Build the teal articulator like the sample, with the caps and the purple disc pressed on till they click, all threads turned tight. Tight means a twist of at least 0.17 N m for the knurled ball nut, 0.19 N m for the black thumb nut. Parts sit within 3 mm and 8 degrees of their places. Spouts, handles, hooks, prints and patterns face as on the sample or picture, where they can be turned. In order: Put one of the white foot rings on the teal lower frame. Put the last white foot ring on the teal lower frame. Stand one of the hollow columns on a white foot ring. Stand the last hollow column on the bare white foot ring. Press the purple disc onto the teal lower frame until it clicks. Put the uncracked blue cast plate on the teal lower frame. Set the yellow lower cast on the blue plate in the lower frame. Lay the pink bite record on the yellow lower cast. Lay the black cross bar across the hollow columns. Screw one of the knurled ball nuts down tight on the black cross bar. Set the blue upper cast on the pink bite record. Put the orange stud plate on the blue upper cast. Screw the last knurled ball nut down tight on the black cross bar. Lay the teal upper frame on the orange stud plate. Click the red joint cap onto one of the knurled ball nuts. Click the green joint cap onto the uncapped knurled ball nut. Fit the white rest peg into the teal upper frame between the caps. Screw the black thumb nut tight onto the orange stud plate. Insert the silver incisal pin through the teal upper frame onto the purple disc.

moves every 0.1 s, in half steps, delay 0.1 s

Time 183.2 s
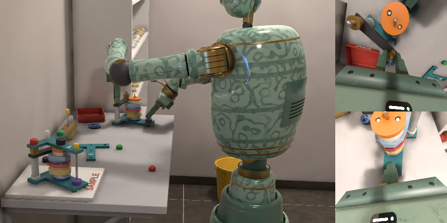C516 R484651744438578503504500600000e561612802 L452634743499600500515500401023e464589672

L504500501499618498500
L504500501499616498500e507532511
L504500501501616498500
L504500501501616498500
L504500501500610500500
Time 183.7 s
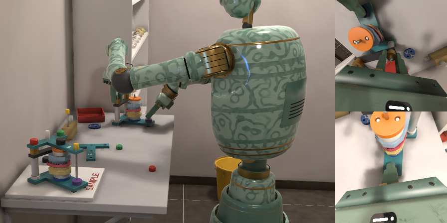C516 R484651744438578503504500600000e561612802 L452634743500600500419500442023e465596674

L502500501500574500500
L502500501500536500510
L502500501500514500509
hold
hold
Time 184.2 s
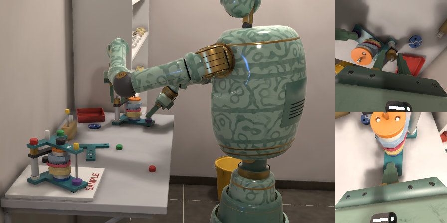C516 R484651744438578503504500600000e561612802 L453634743500600500401500486032e467600675

L498500499500492500500
L500500500500452500500
L501502498500408500500
L498500499500388500500e494478492
L498500499501384498500
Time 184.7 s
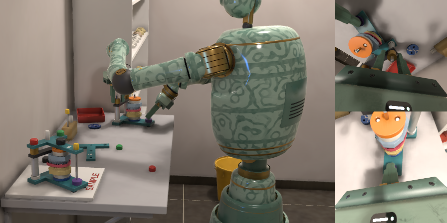C516 R484651744438578503504500600000e561612802 L453635743500600500418500443032e466597674

L500500500501384498500
L500500500500384500500
L498500499498384499500
L498500499500384500500
L498500499500384500500
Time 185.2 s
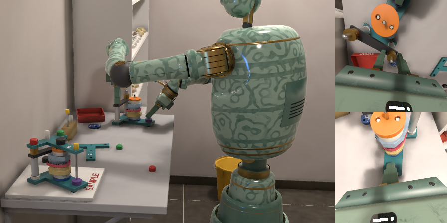C516 R484651744438578503504500600000e561612802 L453635743500600500513500401032e464590672

L500500500500384500500
L500500500500384500500
L498500499500386500500
L498500499500386500500
L500500500500384500500
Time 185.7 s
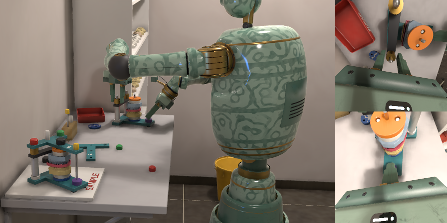C516 R484651744438578503504500600000e561612802 L452635743499600500594501466032e463583671

L500498500500384500500
L498498499501384498500
L498500499501384498500
L500502500498384499500e500484500
L500500500498384499500
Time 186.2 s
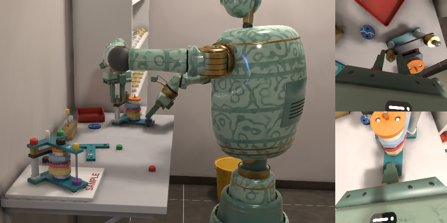C516 R484651744438578503504500600000e561612802 L452634743500600500573500569032e463576671

L498500499500386500500
L500498500500386500500
L500500500500392500500
L500500500500424500500
L498500499500462500468
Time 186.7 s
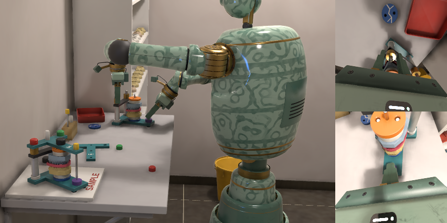C516 R484651744437578503504500600000e561612802 L453635743500600500479500598032e463571672

L498500499500488500500
hold
L500500500500500500500
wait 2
L500500500500548500500
L500500500500598500500
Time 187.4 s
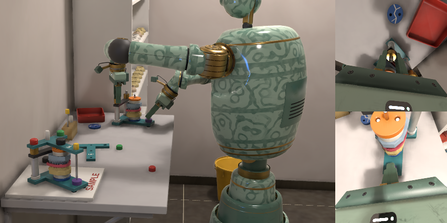C516 R484651744438578503504500600000e561612802 L453634743500600500473500596023e463570672

L500500500500614500500
L499500502502616499500
L499500502501616498500
L499500502500616500500
L501500502502616499500
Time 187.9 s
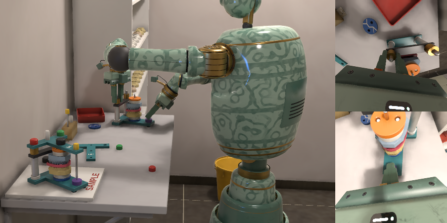C516 R484651744438578503504500600000e561612802 L452634743500600500572501569023e463576671

L501500502501616498500
L501500502501616498500
L501500502501616498500
L503500503501616498500
L503500503501616498500
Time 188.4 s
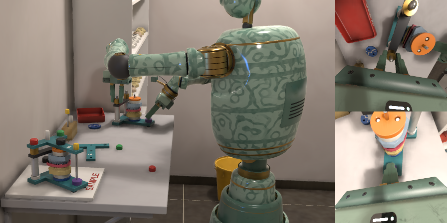C516 R484651744438578503504500600000e561612802 L452635743499600500595501468023e463583671

L503500503501616498500
L503500503501616498500
L503500503499616498500
L503500503499616498500
L504500501499616498500
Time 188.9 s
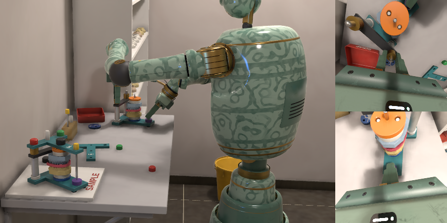C516 R484651744438578503504500600000e561612802 L452635743499600500515500401023e464589672

L504500501499616498500
L504500501499616498500
L504500501499616498500e509532511
L504500501501616498500
L504500501500610500500
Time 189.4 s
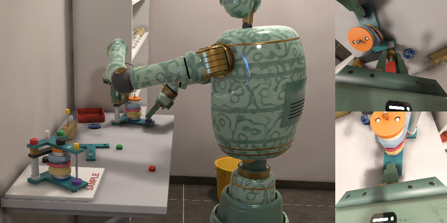C516 R484651744438578503504500600000e561612802 L452635743500600500419500442023e465596674

L504500501500576500500
L502500501500538500510
L502500501500514500509
hold
hold
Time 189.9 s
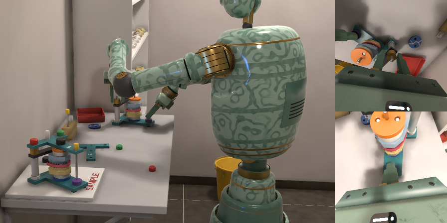C516 R484651744437578503504500600000e561612802 L453635743500600500401500486032e467600675

L499500502500490500500
L500500500500450500500
L500500500500408500500
L498500499500388500500
L498500499501384498500e493478494
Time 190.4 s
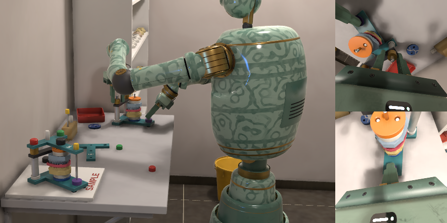C516 R484651744437578503504500600000e561612802 L453635743500600500418500443032e466598674

L500500500501384498500
L500500500500386500500
L499500498498384499500
L498500499500384500500
L500500500500384500500
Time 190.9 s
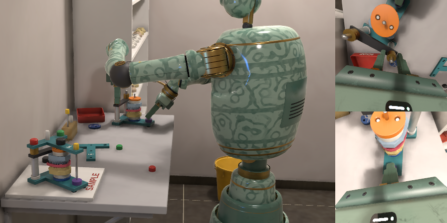C516 R484651744437578503504500600000e561612802 L453635743500600500513500401032e464591672

L500500500500384500500
L498500499500384500500
L498500499498386499500
L500500500498386499500
L500498500500384500500
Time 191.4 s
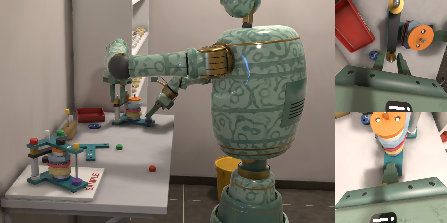C516 R484651744437578503504500600000e561612802 L452635743500600500594500466032e463583671

L500498500500384500500
L500500500500384500500
L500500500500384500500
L500500500500384500500
L498500499500384500500
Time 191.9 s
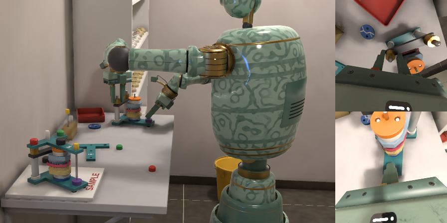C516 R484651744437578503504500600000e561612802 L453635743500600500573500568032e463577671

L498500499500384500500
L500500500500386500500
L500500500500392500500e501486502
L500500500500424500500
L498500499500462500468
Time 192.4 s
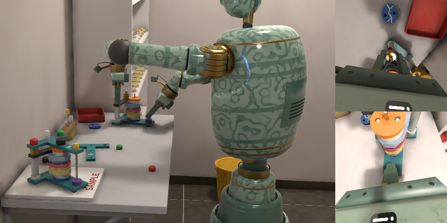C516 R484651744437578503504500600000e561612802 L453635743500600500479500598032e463571672

L498500499500488500500
hold
hold
hold
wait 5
L498500501502548501500
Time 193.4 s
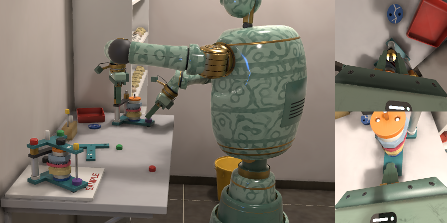C516 R484651744437578503504500600000e561612802 L453635743500600500469500595023e463570672

L498500501502596499500
L498500501502614499500
L498500501502616499500
L497500503502618499500
L497500503502618499500
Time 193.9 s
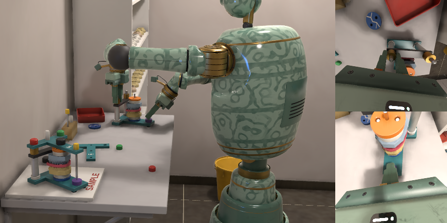C516 R484651744437578503504500600000e561612802 L453635743500600500555500584023e463575671

L497500503502616499500
L499500504502616499500
L499500504502618499500
L499500504502618499500
L501500504501616498500
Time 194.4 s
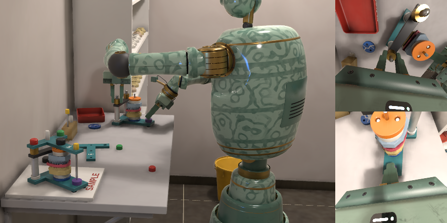C516 R484651744437578503504500600000e561612802 L452635742500600499599500489023e463581671

L501500504501616498500
L501500504501618498500
L501500504501618498500
L503500505501616498500
L503500503499616498500
